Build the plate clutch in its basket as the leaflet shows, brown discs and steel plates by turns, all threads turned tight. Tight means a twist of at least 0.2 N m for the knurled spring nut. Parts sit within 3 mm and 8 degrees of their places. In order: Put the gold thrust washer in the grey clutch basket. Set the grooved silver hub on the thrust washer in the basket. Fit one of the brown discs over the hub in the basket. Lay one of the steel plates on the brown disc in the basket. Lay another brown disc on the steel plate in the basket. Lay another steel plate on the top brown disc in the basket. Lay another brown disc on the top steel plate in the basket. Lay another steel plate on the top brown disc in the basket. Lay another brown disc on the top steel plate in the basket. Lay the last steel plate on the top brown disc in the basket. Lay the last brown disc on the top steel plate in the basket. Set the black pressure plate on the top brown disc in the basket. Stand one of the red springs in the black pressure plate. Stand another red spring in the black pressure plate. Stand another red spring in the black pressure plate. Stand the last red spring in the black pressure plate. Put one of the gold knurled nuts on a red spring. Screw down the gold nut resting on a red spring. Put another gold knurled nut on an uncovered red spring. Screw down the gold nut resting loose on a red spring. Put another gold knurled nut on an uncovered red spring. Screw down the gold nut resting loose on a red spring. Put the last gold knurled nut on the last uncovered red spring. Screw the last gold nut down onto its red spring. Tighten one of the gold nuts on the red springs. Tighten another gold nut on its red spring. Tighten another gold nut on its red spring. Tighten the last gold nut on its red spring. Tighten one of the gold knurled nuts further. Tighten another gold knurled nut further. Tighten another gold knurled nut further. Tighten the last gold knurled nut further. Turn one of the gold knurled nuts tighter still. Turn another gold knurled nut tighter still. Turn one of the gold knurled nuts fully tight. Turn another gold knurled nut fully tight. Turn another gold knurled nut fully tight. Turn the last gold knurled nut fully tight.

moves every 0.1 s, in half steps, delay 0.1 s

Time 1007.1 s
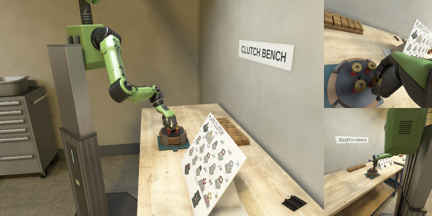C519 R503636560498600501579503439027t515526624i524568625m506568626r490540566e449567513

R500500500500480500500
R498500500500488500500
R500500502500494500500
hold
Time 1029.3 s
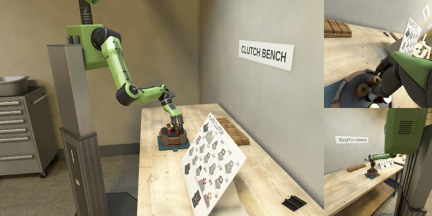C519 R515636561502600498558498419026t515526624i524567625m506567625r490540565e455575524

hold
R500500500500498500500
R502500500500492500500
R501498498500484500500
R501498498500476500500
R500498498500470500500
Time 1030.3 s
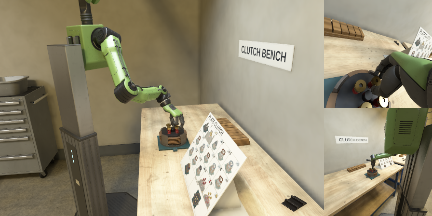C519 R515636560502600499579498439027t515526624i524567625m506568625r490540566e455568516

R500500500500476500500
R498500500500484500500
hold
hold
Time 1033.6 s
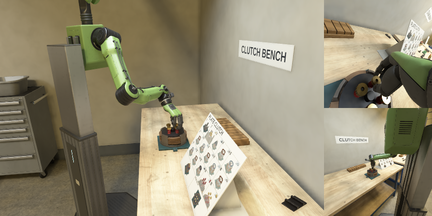C519 R515636561502600498561497421016t512531623i523563625m505560624r490543556e455574523

hold
hold
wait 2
R500500500500500500500
hold
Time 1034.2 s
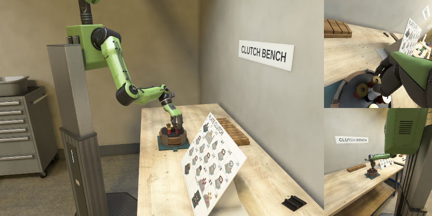C519 R514636561502600498559497419016t512531624i523563625m505560625r490543556e455575524

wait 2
R500500500500500500500
hold
Rt512534484i498482492m501488493
hold
Rt509525490i498487495m500491496
Rt502508498i498496499m499497499
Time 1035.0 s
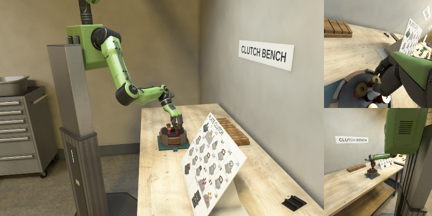C519 R514636560502600498560497420016t514531624i525563625m506560624r490543556e455574523

Rt499499500i499501501m499501501
Rt499498500i499502500m499502500
Rt500497500i499503500m499503500
Rt501497500i499504500m499504500
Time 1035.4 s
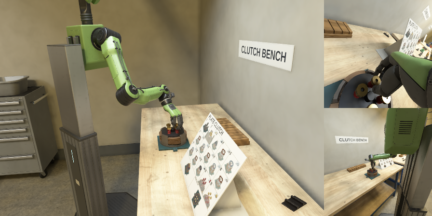C519 R514636561502600498560497420021t512528624i524565625m505562625r490543556e455574523

Rm500503500
Rt501498500i500501500m501502500r500499502
Rt501499500i501499500m501502500r500498506
Rt501500500r500497507
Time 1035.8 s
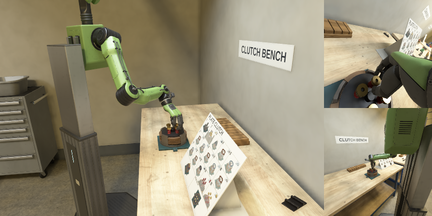C519 R514636561502600498559497420027t513525624i523568625m505566625r490542557e455574523

Rm501501501r500499506
Rt501501501r500500504
Rm501501500
hold
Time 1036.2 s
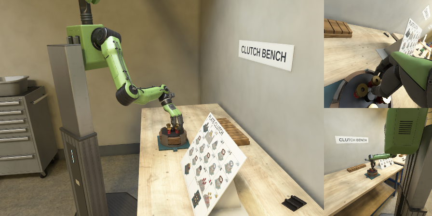C519 R514636561502600498559497420027t514526625i524567625m506567625r490541565e455574523

hold
Rr500499501
hold
R500498500500502500500
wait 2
R500500500
R502500501500492500500
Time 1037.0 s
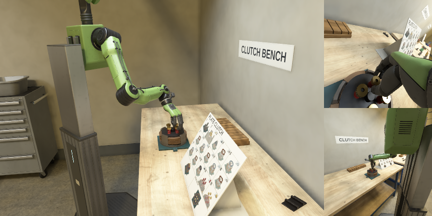C519 R514636561502600498559497419026t515526625i524567625m506568625r490540566e455575524

R504500501500484500500
R504500501500476500500
R502500501500470500500
R500500500500466500500
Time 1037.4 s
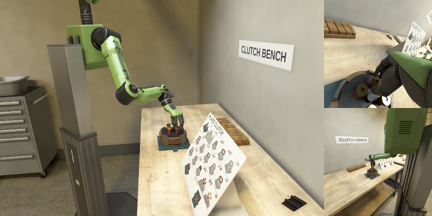C519 R515636561502600498566497425027t515526625i524567625m506568625r490540566e455573521

R498500500500466500500t501500499
R498500500500468500500
R500500500500470500500
R500500500500478500500
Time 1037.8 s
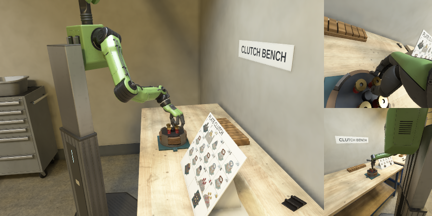C519 R515636561502600499582498443027t515526624i524567625m506568625r490540566e455567515

R498500500500484500500t499500500
hold
hold
hold
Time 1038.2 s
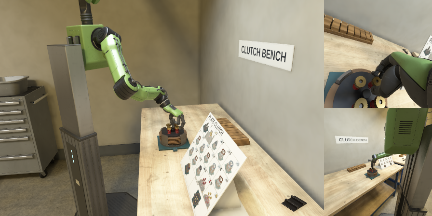C519 R515636561502600499589498454027t515526624i524567625m506568625r490540566e455564512

Rt500507500i500495500m500492500
Rt500510500m500490500
Rt500504500i500494500m500495500
Rt500498500i500494500m500500499
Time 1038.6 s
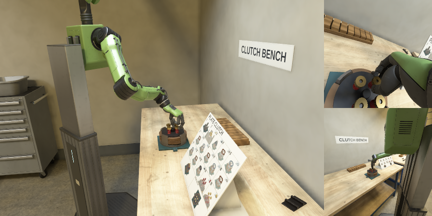C519 R515636561502600499589498454020t515528625i524563626m507563626r490540566e455564512

Rt501514496i499493498m499492497r500501499
Rt503528490i498488495m499486494r500500497
Rt503530489i497488495m499486494
Rt503527490i498490496m500488495r500500497
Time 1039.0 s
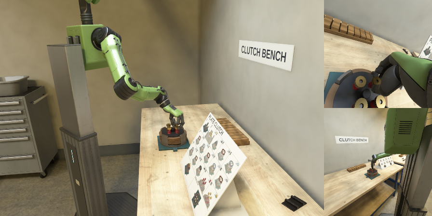C519 R515636561502600499589498454017t515529624i524561625m506561625r490540564e455564512

R500500500500504500500r500500497
R500500500500512500500i498489496r500500497
R500500502500520500500r500500497
R502500501500522500500
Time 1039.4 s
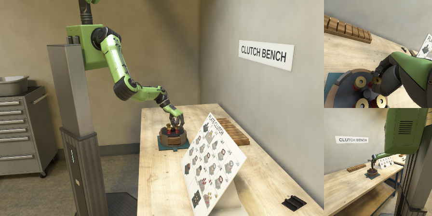C519 R515636561502600499586498449017t514529624i524561625m507562626r490540561e455565513

R502500500500524500500t504528490i498488496m498486494r500501497
R500500500500526500500
R500500500500524500500t507531487i497487495m499484492
R500500500500520500500t509534485i497486494m500482491r500501499
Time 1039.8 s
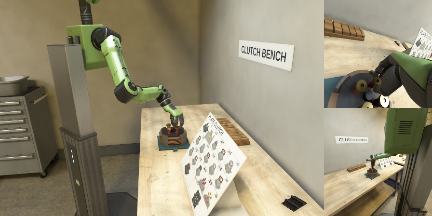C519 R515636561502600499576498435016t511530624i525560625m505562626r490541557e455569517

R500500500500514500500t510535484i497485494m500481490
Rr500501499
R500500500t511535484i496486494r500501499
hold
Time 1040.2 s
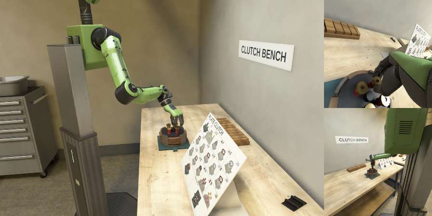C519 R515636561502600498571498429016t511530624i525560625m510563626r490543556e455572520

Rt512535484
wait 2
R500500500500506500500t513536484m495480490
R500500500500512500500
R498500499500518500500
R498500499500518500500t513536483i496483493m503486493
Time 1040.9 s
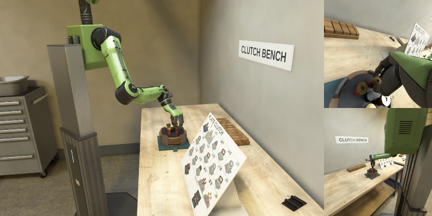C519 R515636561501600498568498427015t512530624i524561625m502559624r490543556e455573521

R500500498500516500500
R500500500500514500500
hold
R505500503t510534484i497479492m499486493
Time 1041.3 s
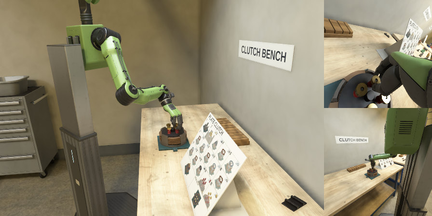C519 R514636560502600498560497420015t515531624i523563626m506559624r490543556e455574523

hold
hold
hold
R500500500500500500500
hold
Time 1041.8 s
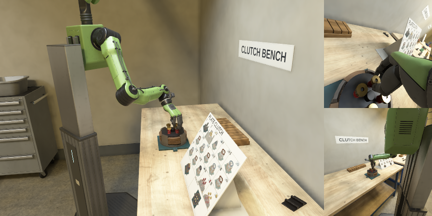C519 R514636560502600498559497419015t514531624i523564626m505559624r490543556e455575524

R502500501
hold
R500500500500500500500
hold
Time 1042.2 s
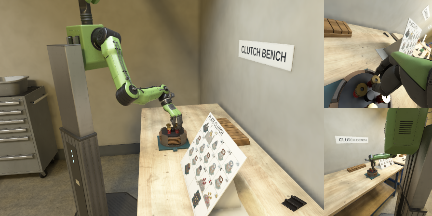C519 R514636560501600498559497419015t515531624i523564626m505558624r490543556e455575523

Rt508534484i498478491m500488494
hold
Rt506525490i498485494m500492496
Rt502507498i498496499m500498499
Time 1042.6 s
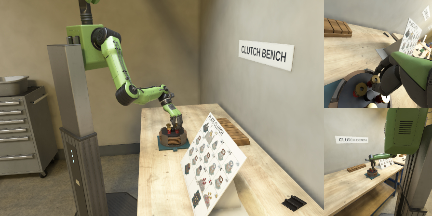C519 R514636560501600498560497420014t515531624i525563626m505558624r490543556e455574523

Rt500499500i499501500m500501500
Rt500498500i499502500m500502500
Rt500497500i499503500m500503500
Rt500496500i499504500m500505500
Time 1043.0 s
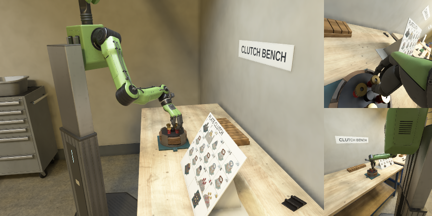C519 R514636560501600498559497420019t515529624i524565626m505559624r490543556e455574523

Rm500507501r500498505
Rt500499500i500500499r500499505
Ri500499500m501503501r500499506
Ri500499500r500499505
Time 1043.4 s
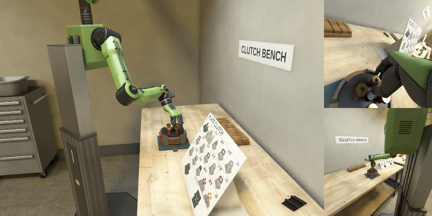C519 R514636560501600498559497419028t515525624i523569625m505567625r490541560e455574523

Rr500499505
hold
hold
R505500503500494500500
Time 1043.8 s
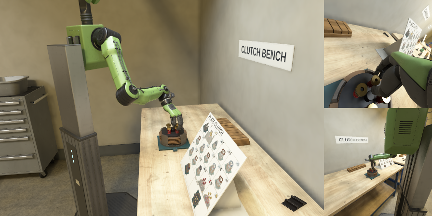C519 R514636560501600498559497419027t515526624i523568626m506567625r490540566e455574523

R507500504502484500500
R507500504502476500500
R502498501500470500500
R500498500500466500500
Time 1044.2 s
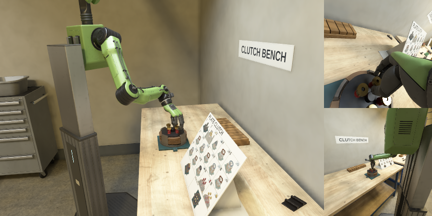C519 R515636561502600499567498426027t515526624i523568625m506567625r490540566e455573521

R498500500500466500500
R499502502500468500500
R500500502500472500500
R500500500500478500500
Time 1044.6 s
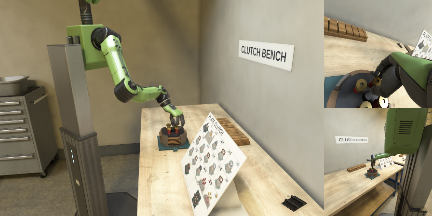C519 R515636561502600499583498444027t515526624i523568625m506567625r490540566e455568516

R498500500500484500500
hold
hold
hold
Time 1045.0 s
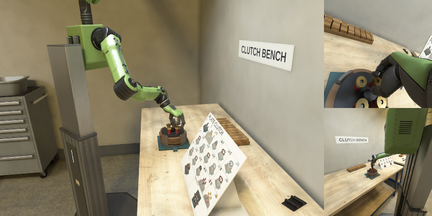C519 R515636561502600499589498454027t515526624i523568625m506567625r490540566e455564513

Rt500508500i500495500m500495500
Rt500510500
Rt500501500i500494500m500494500
Rt500498500i500494500m500499500
Rt500507498i500498499m500496498
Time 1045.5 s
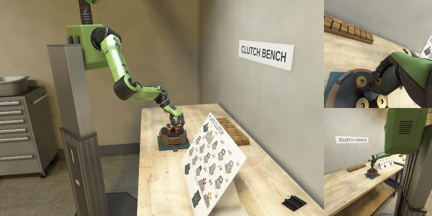C519 R515636561502600499589498454021t515529625i524563626m507565626r490540566e455564513

Rt501517496i499495498m499493497r500500498
Rt502524493i499493497m499490496r500500497
Ri499492497r500500497
R500500500500504500500m500490496r500500497
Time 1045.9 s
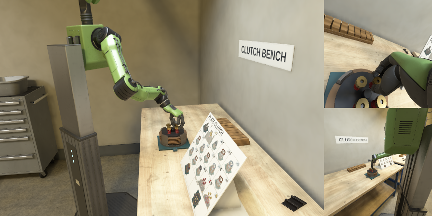C519 R515636561502600499589498454018t515530625i524562625m506564626r490540564e455564513

R502500500500512500500r500500497
R502500500500518500500r500500497
R502500500500524500500t502523492m500489495r500500497
R502500500500526500500t503525491i498492497m499488495r500501497
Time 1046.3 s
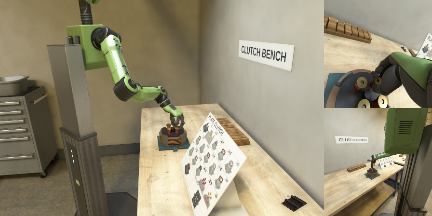C519 R515636561501600499585498448017t514530625i524561625m506564626r490540560e455566514

R502500500500526500500
R501500498500522500500t505524491r500501498
R500498498500520500500t507524491r500501498
R500498498500514500500
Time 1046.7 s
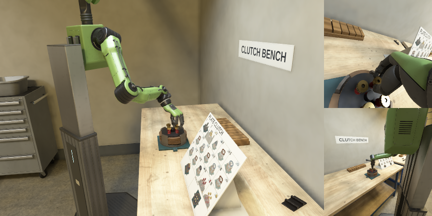C519 R515636562501600499575498434017t512530624i524560625m506564626r490542557e455571519

hold
hold
R499500496500506500500
R499500494500512500500t509524491i498491497m500487494r499501500
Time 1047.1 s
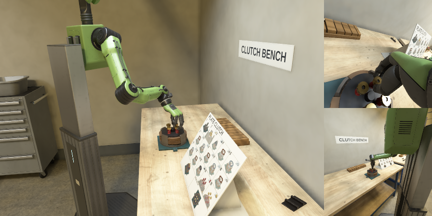C519 R515636562501600499571498429017t512531624i524561625m506564626r490542556e455572520

R497500495500516500500
R497500495500518500500
R497500495500518500500
R497500497498514500500
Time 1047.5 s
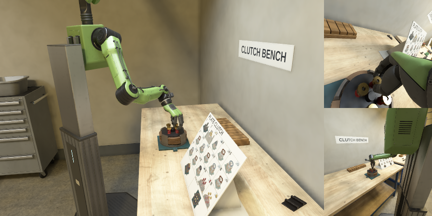C519 R515636561502600499564498423017t512530624i524561625m506564625r489543556e455574522

R497500497498508500500t510524492
hold
hold
Rt511525491i497490497
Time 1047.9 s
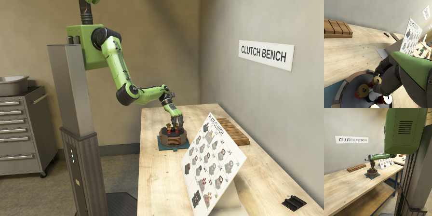C519 R515636561502600498559497419017t512530624i524561625m506564625r489543556e455575524

hold
hold
R500500498500500500500
hold
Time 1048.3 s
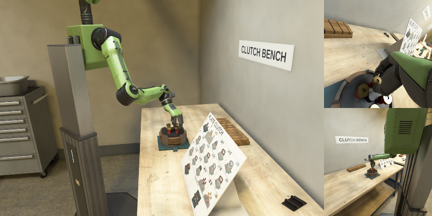C519 R515636561502600498559497420017t512530624i524561625m506563625r489543556e455575524

Rt512525491m499488495
hold
Rt508515496i499494498m500493497
Rt501503500i500499500m501499500
Rt499499500i500501500m500501500
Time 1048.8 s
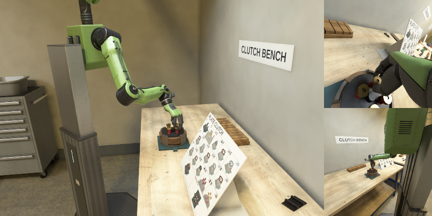C519 R515636561502600498560497420018t513530624i524561625m506563625r489543556e455575524

Rt500498500i500503500m500503500
R498500500t500497500i499504500m500504500
Rm500503500
Ri500502500m500501500
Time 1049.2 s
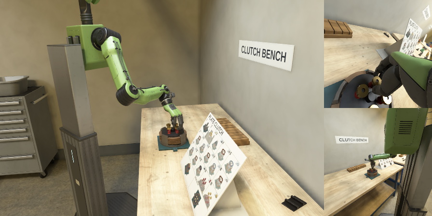C519 R515636561502600498559497419024t512527625i524565625m506566625r489543556e455575524

Rt502499500r500498504
Rt502500500i500501500r501497506
Rt502500500r501497507
Rr500499506
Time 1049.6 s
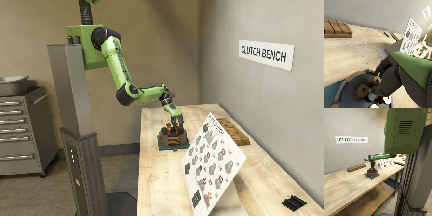C519 R515636561502600498559497419027t513525625i524567625m506568625r490540561e455575524

Rt501501500r500500504
hold
hold
R500500498500494500500
R499500496500484500500
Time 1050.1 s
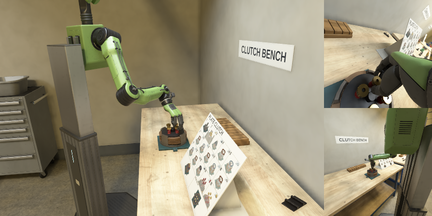C519 R515636561502600498559497419026t514526625i524567625m506568625r490540565e455575524

R499500496500476500500
R498500499500470500500
R498500500500466500500
R498500500500466500500
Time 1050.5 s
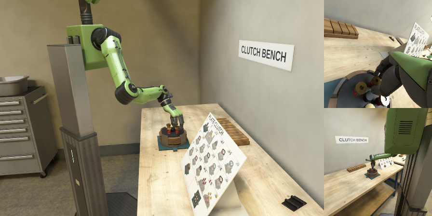C519 R515636560502600498571498430026t515526625i524567625m506568625r490540565e455571519

R498500500500468500500
R500500500500472500500
R500500502500478500500
R499500502500484500500
